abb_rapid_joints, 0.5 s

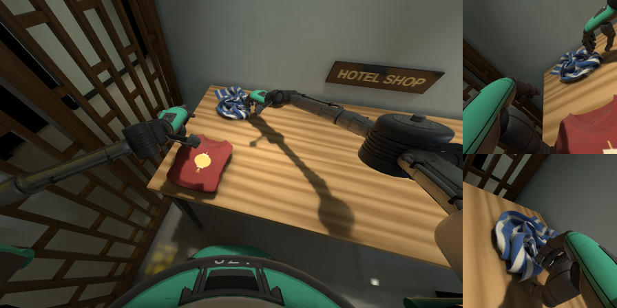R joints 76 23 -88 49 94 -19 -19, 724 -94 858, 29 14 -95, 78 54 32, 34, tips 15 24 124, 21 72 125, 4 72 125, -13 72 121, -27 75 109. L joints 45 61 -59 129 8 -60 68, 505 150 944, 41 -5 -91, -90 13 -41, 96, tips 16 12 123, 21 -102 125, 4 -106 126, -13 -107 122, -28 -104 102. Torso joints 276. Base. Head 0 48. Camera 117 0 1322, 60 0 -80, 0 -100 0
T_ROB_R: MoveAbsJ [75.8,22.9,-87.9,48.8,94.0,-19.1,-19.4], vmax, fine, tool0;
T_ROB_R: g_MoveTo 33.5;
T_ROB_R: Set_thumb [15.3,23.6,124.0];
T_ROB_R: Set_index [20.9,72.2,124.9];
T_ROB_R: Set_middle [4.0,72.0,125.1];
T_ROB_R: Set_ring [-12.6,71.8,121.4];
T_ROB_R: Set_little [-27.5,75.0,109.1];
T_ROB_L: MoveAbsJ [44.6,60.6,-59.2,129.2,8.2,-60.1,67.7], vmax, fine, tool0;
T_ROB_L: g_MoveTo 96.0;
T_ROB_L: Set_thumb [15.7,12.0,123.0];
T_ROB_L: Set_index [21.1,-102.3,125.3];
T_ROB_L: Set_middle [4.5,-106.4,125.6];
T_ROB_L: Set_ring [-12.8,-107.2,121.5];
T_ROB_L: Set_little [-27.8,-104.1,102.3];
Set_torso [276.4];
Set_base [0.0,0.0,0.0];
Set_head [0.0,48.1];

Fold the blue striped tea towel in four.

T_ROB_R: MoveAbsJ [70.1,16.2,-78.5,37.0,102.1,-20.5,-40.3], vmax, fine, tool0;
T_ROB_R: g_MoveTo 33.4;
T_ROB_R: Set_thumb [15.4,22.4,124.2];
T_ROB_R: Set_index [20.9,71.1,124.9];
T_ROB_R: Set_middle [4.0,71.1,125.0];
T_ROB_R: Set_ring [-12.7,71.6,121.4];
T_ROB_R: Set_little [-27.5,73.8,109.5];
T_ROB_L: Set_thumb [15.5,12.1,123.0];
T_ROB_L: Set_index [20.9,-105.4,124.6];
T_ROB_L: Set_middle [4.4,-106.2,125.6];
T_ROB_L: Set_ring [-12.1,-107.4,121.1];
T_ROB_L: Set_little [-27.8,-104.3,102.6];
